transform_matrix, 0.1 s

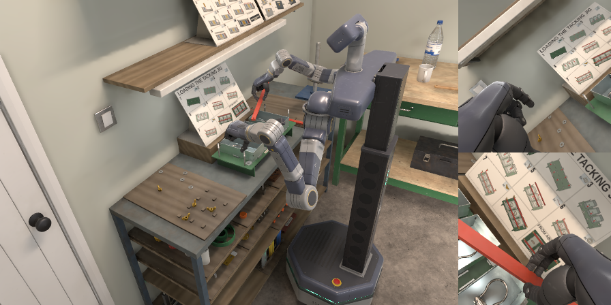R 504 -85 227, 0 0 -100, 93 36 0, 15, tips 15 33 124, 23 62 125, 6 62 126, -10 42 56, -22 42 51. L 329 429 312, 46 -12 -88, -85 23 -48, 51, tips 15 -2 124, 14 -92 125, 6 -44 74, -10 -40 66, -21 -39 59. Base. Camera -314 1350 1038, 49 -66 -57, -83 -55 -7
right matrix: -0.361 0.933 0.001 0.504 0.933 0.361 -0.001 -0.085 -0.001 0.000 -1.000 0.227; gripper: 0.015; thumb: 0.015 0.033 0.124; index: 0.023 0.062 0.125; middle: 0.006 0.062 0.126; ring: -0.010 0.042 0.056; little: -0.022 0.042 0.051
left matrix: -0.257 -0.848 0.464 0.329 -0.966 0.225 -0.125 0.429 0.001 -0.480 -0.877 0.312; gripper: 0.051; thumb: 0.015 -0.002 0.124; index: 0.014 -0.092 0.125; middle: 0.006 -0.044 0.074; ring: -0.010 -0.040 0.066; little: -0.021 -0.039 0.059
base: 0.000 0.000 0.000

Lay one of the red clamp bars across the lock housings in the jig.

right matrix: -0.287 0.958 0.004 0.505 0.958 0.287 -0.002 -0.064 -0.003 0.003 -1.000 0.228; gripper: 0.000; thumb: 0.016 0.054 0.116; index: 0.022 0.053 0.122; middle: 0.005 0.051 0.121; ring: -0.010 0.042 0.057
left matrix: -0.258 -0.847 0.464 0.329 -0.966 0.226 -0.124 0.429 0.001 -0.481 -0.877 0.312; thumb: 0.015 -0.001 0.124
